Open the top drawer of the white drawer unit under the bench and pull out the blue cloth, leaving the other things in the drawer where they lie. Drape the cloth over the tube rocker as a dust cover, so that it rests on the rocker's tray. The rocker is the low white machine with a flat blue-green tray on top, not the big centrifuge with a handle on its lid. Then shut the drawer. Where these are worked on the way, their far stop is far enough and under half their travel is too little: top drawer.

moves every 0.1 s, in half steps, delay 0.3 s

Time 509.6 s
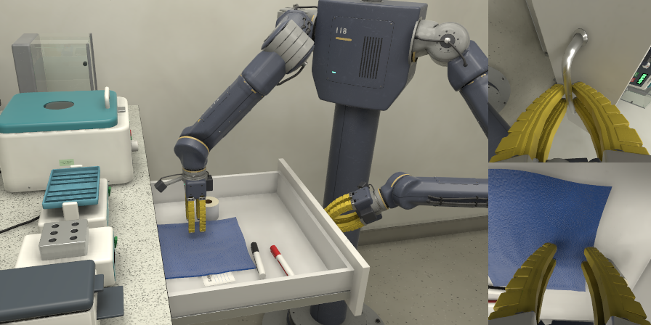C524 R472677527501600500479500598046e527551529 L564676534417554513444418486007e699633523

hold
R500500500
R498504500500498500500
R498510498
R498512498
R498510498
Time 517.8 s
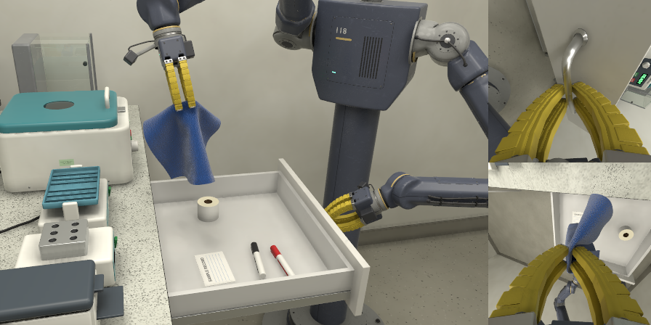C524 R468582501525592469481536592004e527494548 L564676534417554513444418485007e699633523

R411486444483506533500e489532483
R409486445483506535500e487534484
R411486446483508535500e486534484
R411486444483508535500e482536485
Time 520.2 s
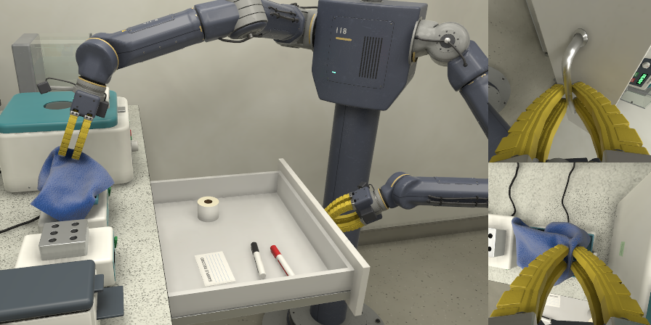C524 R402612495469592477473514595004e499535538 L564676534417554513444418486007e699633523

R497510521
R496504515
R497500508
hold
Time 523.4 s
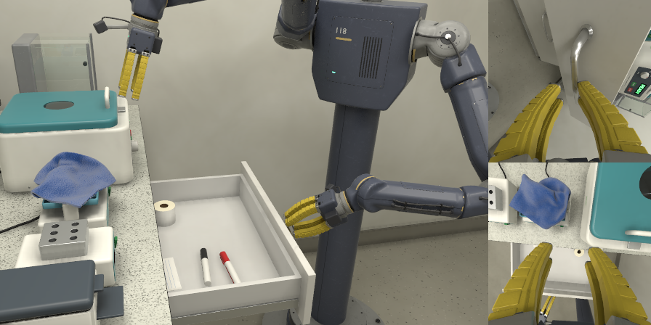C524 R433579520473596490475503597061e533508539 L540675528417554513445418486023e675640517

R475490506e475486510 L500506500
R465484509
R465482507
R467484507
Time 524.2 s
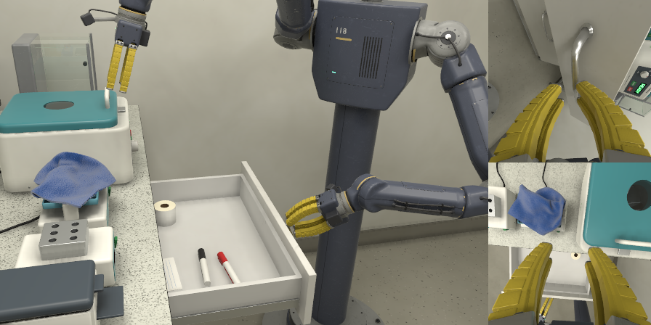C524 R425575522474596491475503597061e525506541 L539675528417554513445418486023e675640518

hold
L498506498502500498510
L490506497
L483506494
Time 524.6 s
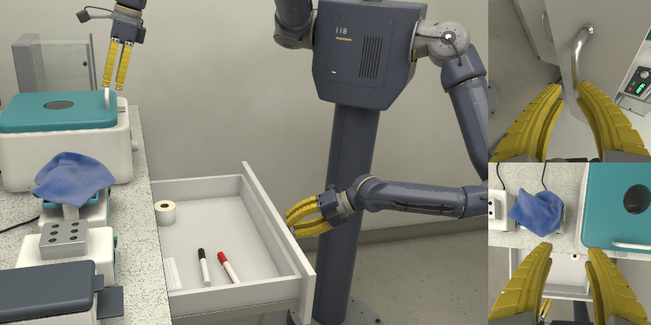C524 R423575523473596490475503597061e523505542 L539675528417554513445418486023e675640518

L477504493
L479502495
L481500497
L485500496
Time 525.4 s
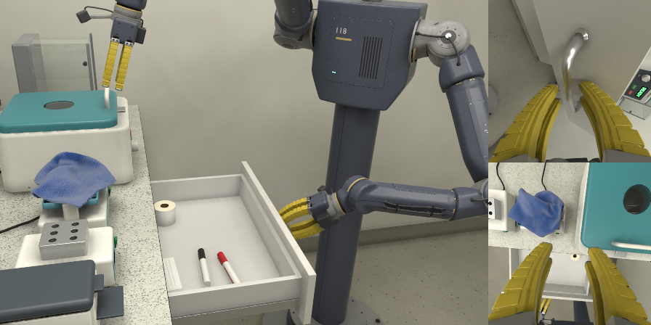C524 R423575523473596490475503597061e523505541 L533676526417554513444418485035e669641516

L468500491
L464500491
L460502490
L454502489
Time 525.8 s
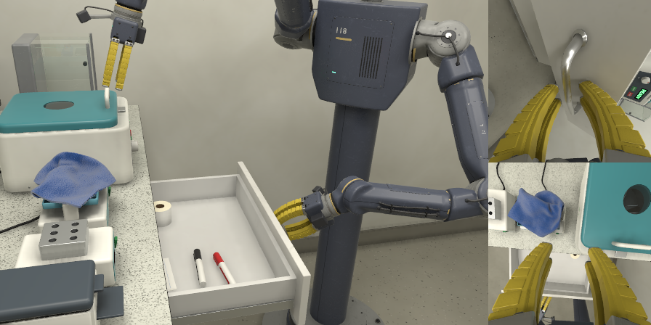C524 R423575523473596490475503597061e523505541 L529676525417554513444418485034e665641515

L450502487
L445502486500500500500
L441502484
L437502483
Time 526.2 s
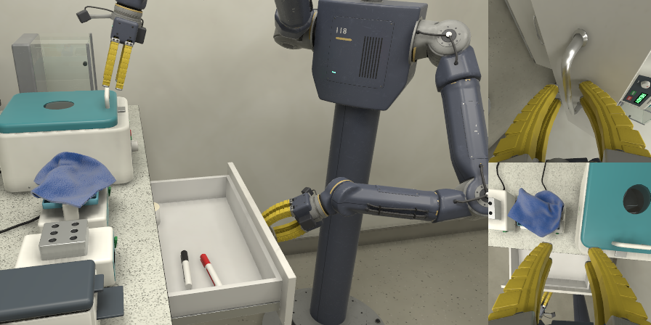C524 R423575523473596490475503597061e523505541 L520676523417554513444418485034e657642514

L433502482
L428504480
L424504479
L420504477
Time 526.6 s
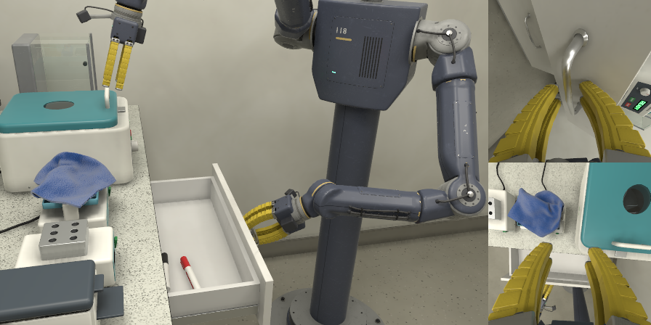C524 R423575523473596490475503597061e523505541 L507676520417554513445418485035e644641513

L416502476
L412502477
L409504475
L414504476
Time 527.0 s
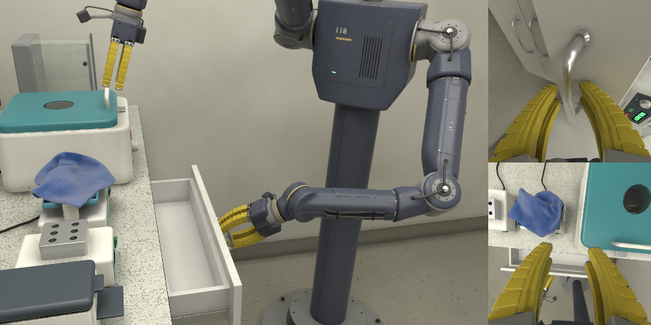C524 R423574523473596490475503597061e523505541 L490676515417554513445418485034e628638511

L420502479
L431502482
L441502484
L452502487
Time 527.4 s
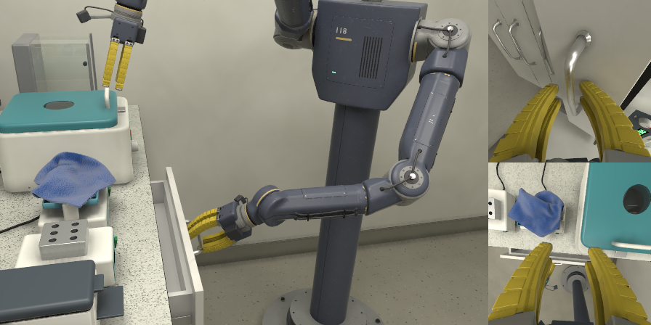C524 R423575523473596490475503597061e523505541 L471677510417554513444418485035e607631513

L462502489
L471502492
L477502493
L479502493
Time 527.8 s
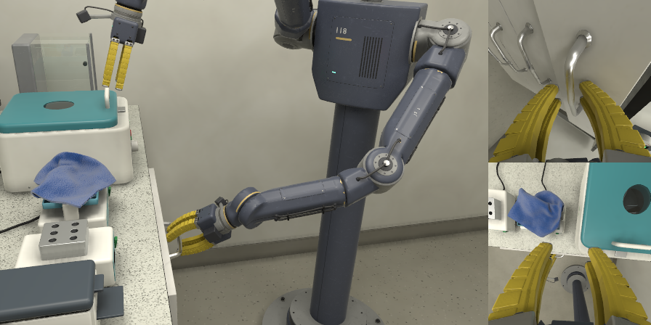C524 R423575523473596490475503597061e523505541 L459677507417554513444418485034e591625517

L477498495
L481500495
L485500496
L489500496
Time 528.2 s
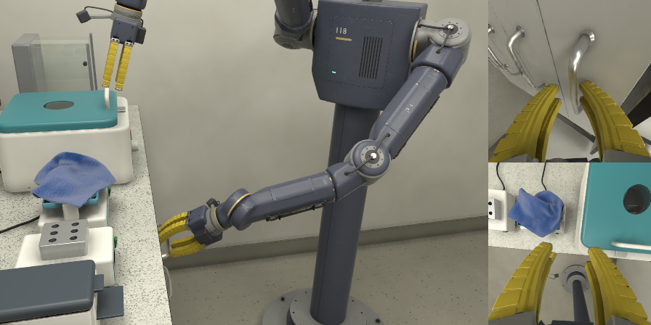C524 R423575523473596490475503597061e523505541 L454677505417554513444418485035e583622521

L489500496
hold
hold
hold
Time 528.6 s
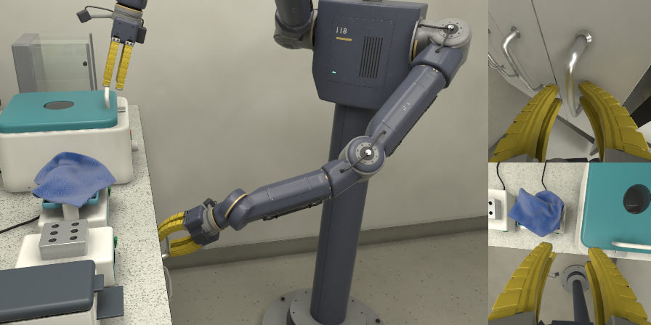C524 R423574523473596490475503597061e523505541 L452677505416553513445418485033e580620523

L507492493
L525482490500500498505
L545468491
L566462496502500498514
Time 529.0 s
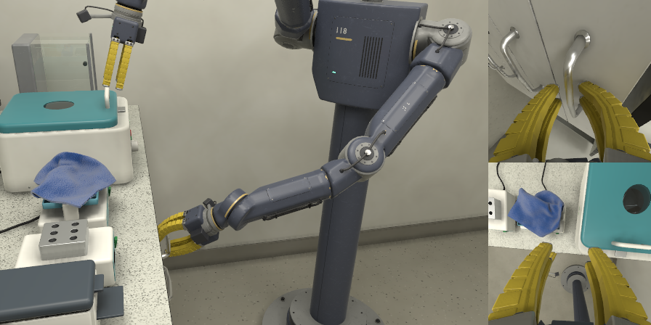C524 R423574523473596490475503597061e523505542 L452677505416553513445417485032e580620523

L579458501
L586456508502502500508e603512446
L587458512
L580462510
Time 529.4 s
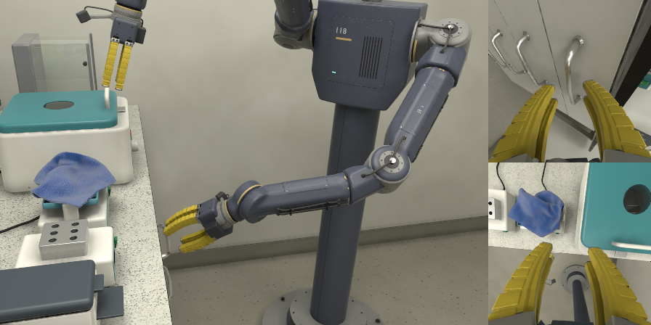C524 R423575522473596490475503597061e523505542 L463670503417554512444418485050e593622512

L560472507500502500503
L539480506
L521490505
hold
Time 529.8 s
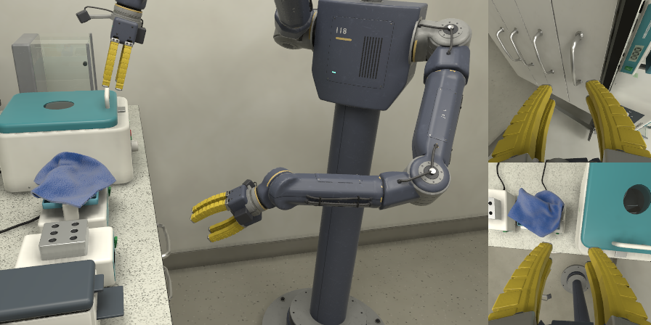C524 R423575522473596490475503597061e523505542 L480661505417554512444418485060e614624502

hold
hold
hold
hold
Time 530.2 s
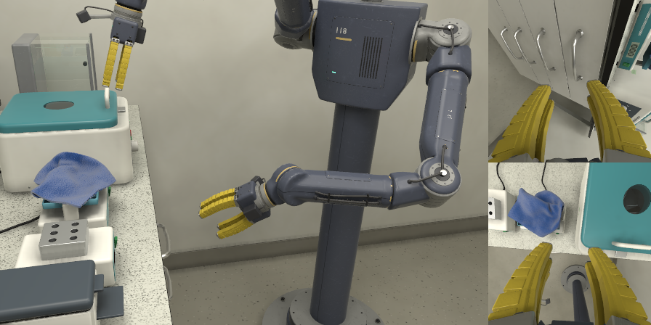C524 R423575523473596490475503597061e523505542 L484660506417554512444418486061e619624500

hold
hold
hold
hold
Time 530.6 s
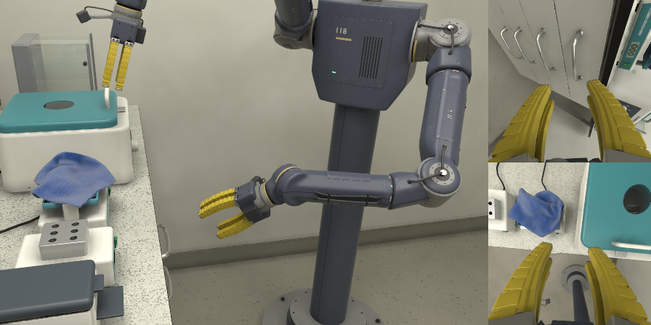C524 R423575523473596490475503597061e523505541 L484659506417554513444418486061e619624500

hold
hold
hold
hold
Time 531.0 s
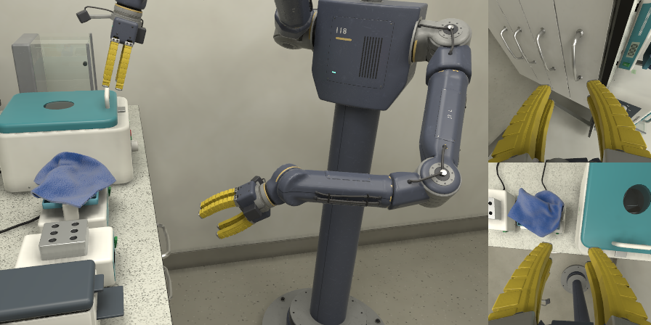C524 R423575523473596490475503597061e523505541 L484659506417554513444418486061e619624500

done
